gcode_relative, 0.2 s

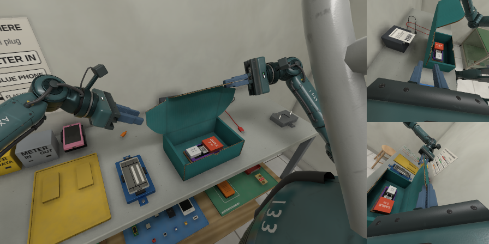R 507 -149 246, 14 98 -16, 54 6 84, 2. L 510 141 183, 11 -82 -57, -99 -13 -1, 26. Base. Camera 79 184 499, 72 -31 -62, -37 -93 4

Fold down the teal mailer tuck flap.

T1 G91 G1 X4.0 Y0.4 Z4.2 A-0.4 B5.5 C0.1 S15.9
